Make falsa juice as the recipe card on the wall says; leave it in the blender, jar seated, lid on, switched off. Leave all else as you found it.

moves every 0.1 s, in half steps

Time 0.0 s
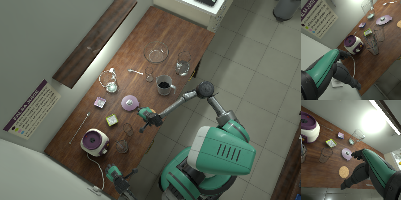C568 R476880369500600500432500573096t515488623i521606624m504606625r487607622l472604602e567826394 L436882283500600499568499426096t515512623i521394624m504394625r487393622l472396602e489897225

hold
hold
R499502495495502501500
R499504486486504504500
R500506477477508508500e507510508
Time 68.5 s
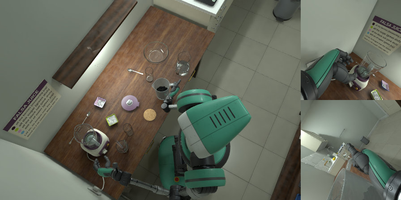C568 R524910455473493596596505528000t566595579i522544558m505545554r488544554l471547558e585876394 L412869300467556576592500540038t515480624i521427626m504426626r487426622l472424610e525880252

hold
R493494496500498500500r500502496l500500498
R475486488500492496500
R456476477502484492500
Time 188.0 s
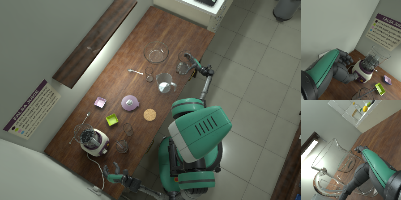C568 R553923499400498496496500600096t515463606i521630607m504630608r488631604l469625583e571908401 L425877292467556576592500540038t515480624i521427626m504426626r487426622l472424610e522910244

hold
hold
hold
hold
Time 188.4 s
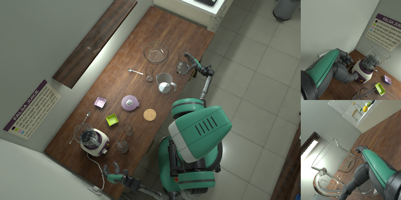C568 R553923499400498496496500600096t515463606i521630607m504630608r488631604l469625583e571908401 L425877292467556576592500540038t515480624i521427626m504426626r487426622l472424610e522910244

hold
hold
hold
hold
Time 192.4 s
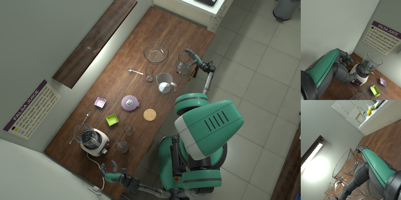C568 R553907499400498496496500600096t515463606i521630607m504630608r488631604l469625583e573891400 L425859292467556576592500540038t515480624i521427626m504426626r487426622l472424610e524892250

hold
hold
hold
hold
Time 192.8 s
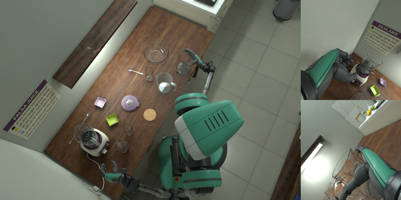C568 R553907499400498496496500600096t515463606i521630607m504630608r488631604l469625583e573891400 L425859292467556576592500540038t515480624i521427626m504426626r487426622l472424610e524892250

hold
hold
hold
hold
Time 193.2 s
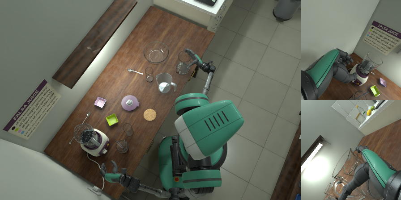C568 R553907499400498496496500600096t515463606i521630607m504630608r488631604l469625583e573891400 L425859292467556576592500540038t515480624i521427626m504426626r487426622l472424610e524892250

hold
hold
hold
hold
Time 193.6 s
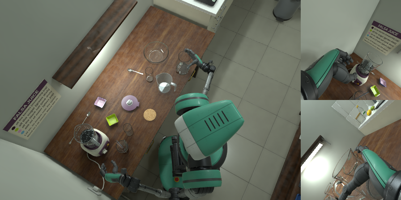C568 R553907499400498496496500600096t515463606i521630607m504630608r488631604l469625583e573891400 L425859292467556576592500540038t515480624i521427626m504426626r487426622l472424610e524892250

hold
hold
hold
hold
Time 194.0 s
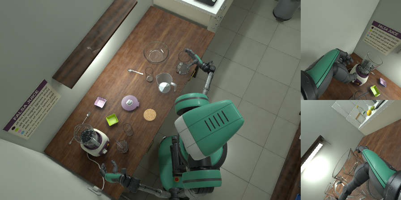C568 R553907499400498496496500600096t515463606i521630607m504630608r488631604l469625583e573891400 L425859292467556576592500540038t515480624i521427626m504426626r487426622l472424610e524892250

hold
hold
hold
R516480500
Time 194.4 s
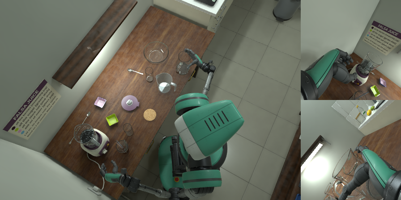C568 R553907499400498496496500600096t515463606i521630607m504630608r488631604l469625583e573891400 L425859292467556576592500540038t515480624i521427626m504426626r487426622l472424610e524892250

R532458500
R548436497
R553422492498498499500
R547406483496496495500
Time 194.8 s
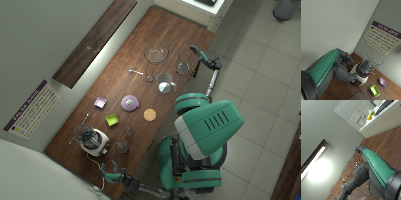C568 R562894498400499495495500600096t515463606i521630607m504630608r488631604l469625583e578889399 L425859292467556576592500540038t515480624i521427626m504426626r487426622l472424610e524892250

R532398472492492493500
R504402456490488490500
R475414444490486485500
R446432437489484482500
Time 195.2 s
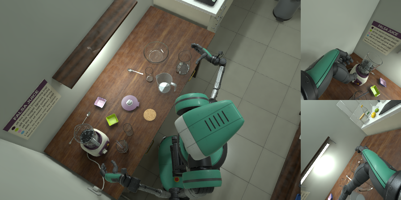C568 R562877489401506489489507599096t515463606i521630607m504630608r488631604l469625583e586887391 L425859292467556576592500540038t515480624i521427626m504426626r487426622l472424610e524892250

R427450435488482481500
R415468435489482480500
R410480436490482478500
R406490439491484479500e479516484
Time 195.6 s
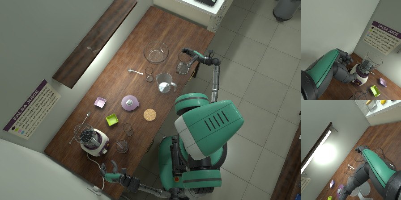C568 R543870474406521475479519596096t515463606i521630607m504630608r488631604l469625583e589886384 L425859292467556576592500540038t515480624i521427626m504426626r487426622l472424610e524892250

R403498440492484477500e452530495
R401506443494484478500e451530497
R401512443495484476500e454524499
R403518444498486476500e445526499
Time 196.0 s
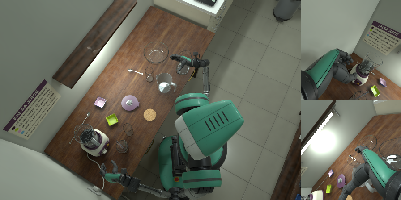C568 R524872462413534465473527592096t515463606i521630607m504630608r488631604l469625583e580892383 L425859292467556576592500540038t515480624i521427626m504426626r487426622l472424610e525892250

R402520446499488474500e445524499
R401524448502490473500e479510497
R403528449502492473500e505498499
R406534451504494472500e528488507
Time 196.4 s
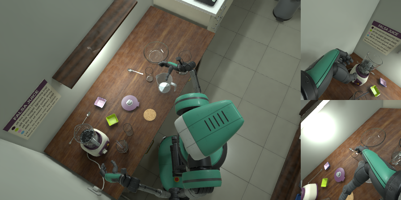C568 R503878451423550460473532591096t515463606i521630607m504630608r488631604l469625583e574895382 L425859292467556576592500540038t515480624i521427626m504426626r487426622l472424610e525892250

R406538451506496473500e521490516
R408544452507498472500
R407546453510500471500
R407550453513504470500e458512520
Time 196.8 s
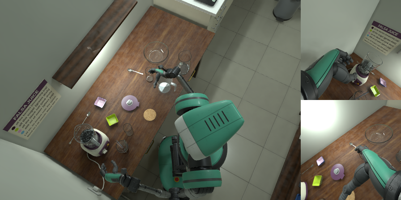C568 R485888442435566462479532592096t515463606i521630607m504630608r488631604l469625583e575894387 L425859292467556576592500540038t515480624i521427626m504426626r487426622l472424610e524892250

R409554454514506469500e447514520
R412556456514510469500
R417558459516512468500
R424560461516516468500
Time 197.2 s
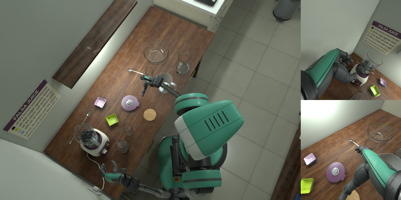C568 R469899435447580472491528596096t515463606i521630607m504630608r488631604l469625583e564896391 L425859292467556576592500540038t515480624i521427626m504426626r487426622l472424610e525892250

R429560464518518469500
R433558468517520471500
R438556471516522472500
R444556472516524472500e418500501
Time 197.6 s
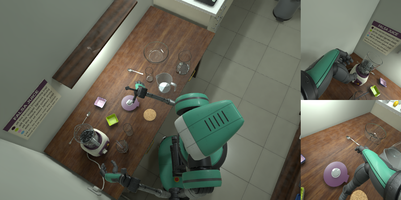C568 R454913429465593490513515598096t515463606i521630607m504630608r488631604l469625583e548898394 L425859292467556576592500540038t515480624i521427626m504426626r487426622l472424610e525892250

R449554475515526474500e420496495
R455550481516526477500e424494488
R463542483514524480500e429492482
R473534487509520484500e443492483
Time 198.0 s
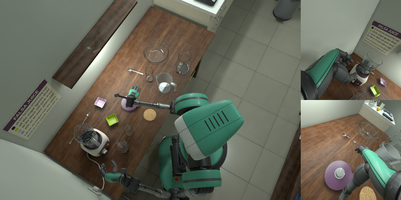C568 R446923426480598505532502595096t515463606i521630607m504630608r488631604l469625583e532896392 L425859292467556576592500540038t515480624i521427626m504426626r487426622l472424610e524892250

R480524491506514490500
R489514496504508493500
hold
R501500498
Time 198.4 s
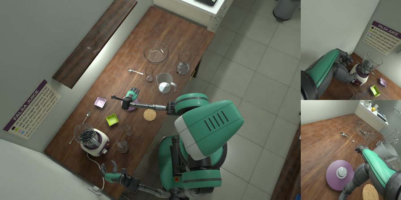C568 R444926425484598508537498593096t515463606i521630607m504630608r488631604l469625583e526895391 L425859292467556576592500540038t515480624i521427626m504426626r487426622l472424610e524892250

hold
hold
hold
hold
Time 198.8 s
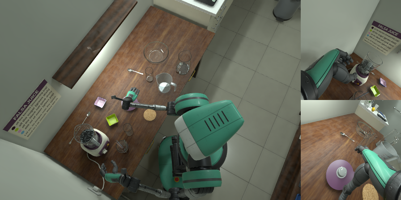C568 R444925425484598508537499593096t515463606i521630607m504630608r488631604l469625583e526895391 L425859292467556576592500540038t515480624i521427626m504426626r487426622l472424610e524892250

Rt500503502i500497504m500499501r500498501
Rt500509508i501490510m501493506r499481508l500494507
Rt500517513i502486512m502485512r500434503l504459522
Rt501520513i502479513m502480514r502419477l508424507
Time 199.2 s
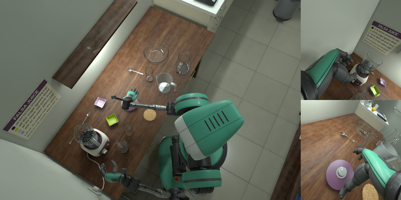C568 R444925425484598508537499593096t515475617i523619618m505620617r487583613l472599602e526895391 L425859292467556576592500540038t515480624i521427626m504426626r487426622l472424610e524892250

Rt502515509m502483511r503438453l509425471
Rr502474461l505459458
Rt499504502m500496502r501494482l502490470
Rr500499496l500500489
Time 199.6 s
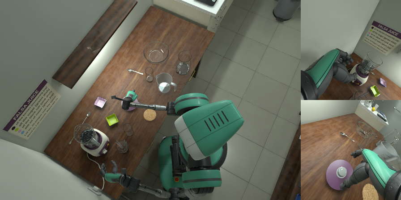C568 R444926425484598508537499593096t516487623i523606624m506607625r490540568l478539563e526895391 L425859292467556576592500540038t515480624i521427626m504426626r487426622l472424610e524892250

Rr501500498
Rt499500500
Rr500500499
hold
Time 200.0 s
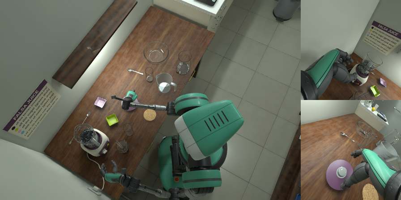C568 R444926425484598508537499593096t515488623i523606624m506607625r490540567l478539560e526895391 L425859292467556576592500540038t515480624i521427626m504426626r487426622l472424610e524892250

hold
hold
hold
hold
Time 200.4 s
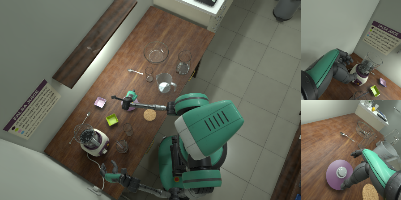C568 R444925425484598508537499593096t515488623i523606624m506607625r490540566l478539560e526895391 L425859292467556576592500540038t515480624i521427626m504426626r487426622l472424610e524892250

hold
hold
hold
hold
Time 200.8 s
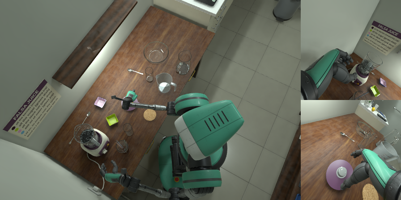C568 R444925425484598508537499593096t515488623i523606624m506607625r490540566l478539560e526895391 L425859292467556576592500540038t515480624i521427626m504426626r487426622l472424610e524892250

hold
hold
hold
hold
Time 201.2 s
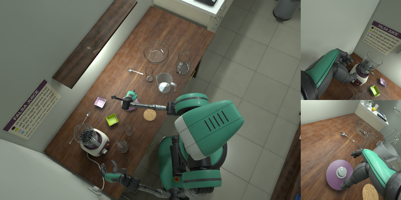C568 R444925425484598508537499593096t515488623i523606624m506607625r490540566l478539560e526895391 L425859292467556576592500540038t515480624i521427626m504426626r487426622l472424610e524892250

hold
hold
hold
hold
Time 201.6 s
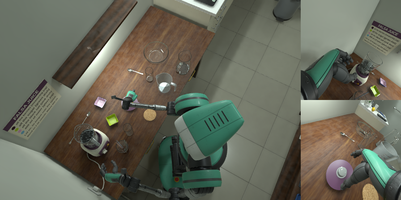C568 R444926425484598508537499593096t515488623i523606624m506607625r490540566l478539560e526895391 L425859292467556576592500540038t515480624i521427626m504426626r487426622l472424610e524892250

hold
hold
hold
hold
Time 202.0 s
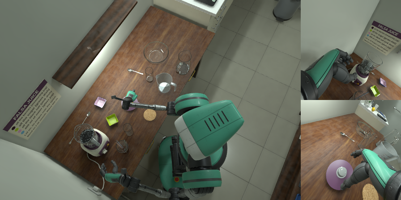C568 R444925425484598508537499593096t515488623i523606624m506607625r490540566l478539560e526895391 L425859292467556576592500540038t515480624i521427626m504426626r487426622l472424610e524892250

hold
hold
hold
hold
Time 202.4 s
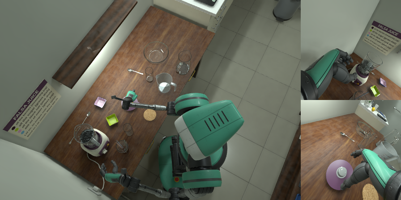C568 R444925425484598508537499593096t515488623i523606624m506607625r490540566l478539560e526895391 L425859292467556576592500540038t515480624i521427626m504426626r487426622l472424610e524892250

hold
hold
R496510502497500494500t500504501i500491501m500495500
R490520506494500487500t500510502i500486502m500490500
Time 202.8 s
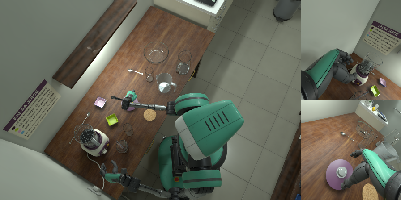C568 R444927425487599506537499593096t515490624i523600625m506604625r490540566l478539560e525895391 L425859292467556576592500540038t515480624i521427626m504426626r487426622l472424610e524892250

R484528507491500483500t500511501i500485501m500488500
R484534507490500481500t500513500i500495500m500488500
R488540505493500484500t500510500i500497500m500490500
R495544501496500491500t500504500i500497500m500495500
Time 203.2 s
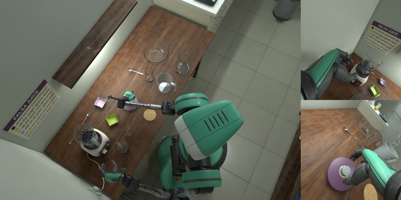C568 R441933426498600501537500593071t515504624i523590626m506590625r490540566l478539560e518892391 L425859292467556576592500540038t515480624i521427626m504426626r487426622l472424610e524892250

R498544499t500505500i500497500m500498500l501500499
R500536500t501518499i500491500m500492499r500500498l501500498
R500520500t500503500i500499500m500498500r500500499l500500499
Rt500496500m500501500
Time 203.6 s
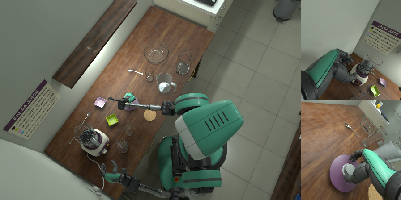C568 R441941426499600500537500593056t516514625i523585626m506585625r490540565l479539559e517892390 L425859292467556576592500540038t515480624i521427626m504426626r487426622l472424610e524892250

Rr500500501l500500501
Ri500502500
hold
Rt500499500
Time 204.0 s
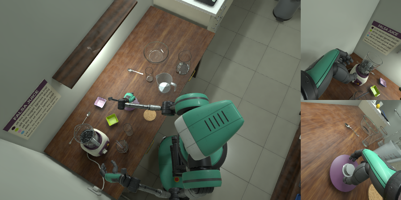C568 R441941426499600500537500593065t515507625i523587626m506587625r490540566l478539560e517892390 L425859292467556576592500540038t515480624i521427626m504426626r487426622l472424610e524892250

hold
hold
Ri500501500m500499500
Rt500504500i500496500m500495500
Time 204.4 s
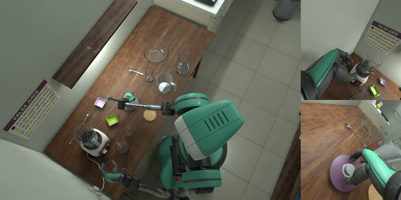C568 R441941426499600500537500593066t515507625i523588626m506587625r490540566l478539560e517892390 L425859292467556576592500540038t515480624i521427626m504426626r487426622l472424610e524892250

Ri500496500
Rt500504500m500495500
Rt500504500i500496500m500495500
Rt500504500i500496500m500495500
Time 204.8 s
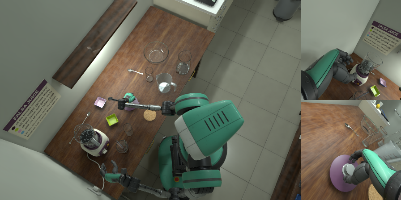C568 R441941426499600500537500593056t515511625i523583626m506581625r490540566l478539560e517892390 L425859292467556576592500540038t515480624i521427626m504426626r487426622l472424610e524892250

Rt500504500i500496500m500495500
Rt500504500i500495500m500495500
Rt500504500i500495500m500495500
Rt500504500i500495500m500495500
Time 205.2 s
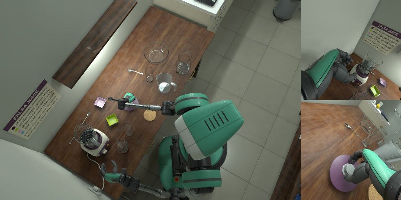C568 R441941426499600500537500593043t516516625i523576626m506573625r490540566l478539560e517892390 L425859292467556576592500540038t515480624i521427626m504426626r487426622l472424610e524892250

Rt499504500i500494500m500495500
Rt499504500i500494500m500495500
Rt500505500i500494500m500495500
Rt500500499i500494500m501500500
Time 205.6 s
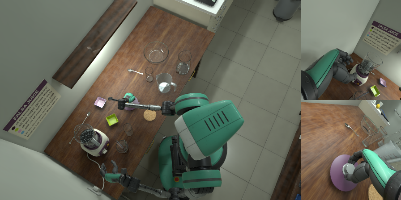C568 R441941426499600500537500593035t515519625i523569626m506569626r490540566l478539560e517892390 L425859292467556576592500540038t515480624i521427626m504426626r487426622l472424610e524892250

Ri500494500
Ri500494500
Ri500493499
Rt500509500i500496499m499496499
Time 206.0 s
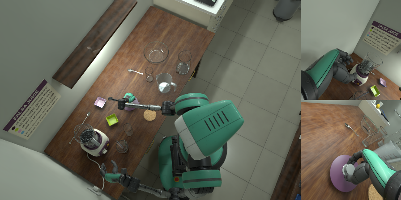C568 R441941426499600500537500593034t515517624i524563626m507570625r490540566l478539560e517892390 L425859292467556576592500540038t515480624i521427626m504426626r487426622l472424610e524892250

Rt501519497i499493497m499492497r500500497l501500497
Rt502521496i499493497m499491497
Rt502521495i498491497m500491497r500500497
Rt502523494i498489497m500489496r500500497l501500497
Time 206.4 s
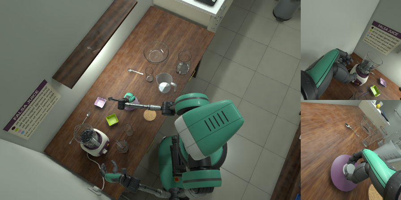C568 R441941426499600500537500593029t515521624i524563625m506569625r490540563l479539557e517892390 L425859292467556576592500540038t515480624i521427626m504426626r487426622l472424610e524892250

Rt503526492i498487496m500487495r500500497
Rr500500497
Rt503528492i498486495m499485495r500500497l500500498
Rt502527492l500500498
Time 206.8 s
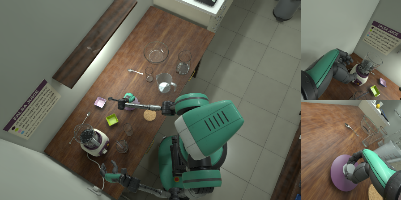C568 R441941426499600500537500593028t515522624i524562625m506568625r490539559l479539554e517892390 L425859292467556576592500540038t515480624i521427626m504426626r487426622l472424610e524892250

hold
Rt502528492r500501498l500501498
hold
hold
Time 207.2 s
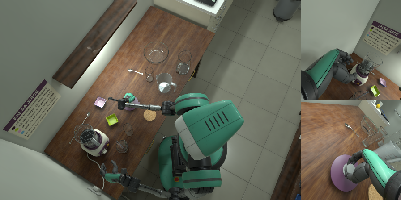C568 R441941426499600500537500593028t515522624i524562625m506568625r490540557l479540552e517892390 L425859292467556576592500540038t515480624i521427626m504426626r487426622l472424610e524892250

Rr499502499l500501499
hold
hold
hold
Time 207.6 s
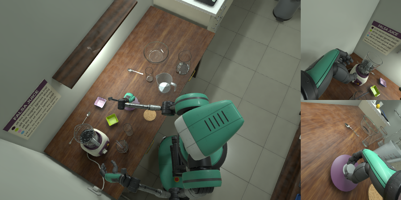C568 R441941426499600500537500593028t515522624i524562625m506568625r490542556l478541551e517892390 L425859292467556576592500540038t515480624i521427626m504426626r487426622l472424610e524892250

Rr500502499l500501500
hold
hold
hold
